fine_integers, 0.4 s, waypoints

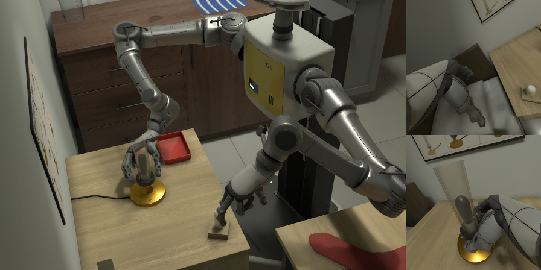R 608 32 84, 21 67 -71, 95 -31 -1, 69, tips 12 8 134, 26 93 136, 6 94 135, -11 44 71. L 506 445 253, 0 0 -100, -100 0 0, 104, tips 9 10 133, 26 -112 135, 6 -113 135, -11 -44 72. Base. Camera 984 1162 1228, -36 -68 -64, -86 50 -5
60815,3174,8351,-20637,-14966,-8381,6881,1167,838,13393,2553,9307,13559,641,9372,13531,-1072,4361,7106,50600,44540,25295,22198,-22198,7,10370,875,1006,13303,2583,-11242,13487,648,-11256,13531,-1116,-4373,7178,0,0,0

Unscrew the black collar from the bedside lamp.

60747,3633,8172,-26909,-6000,-11023,6892,1165,839,13393,2584,9382,13560,639,9355,13601,-1072,4362,7048,50640,44486,25180,22202,-22205,-2,10370,877,989,13310,2490,-11247,13485,648,-11256,13531,-1115,-4381,7179,-10,-18,-2
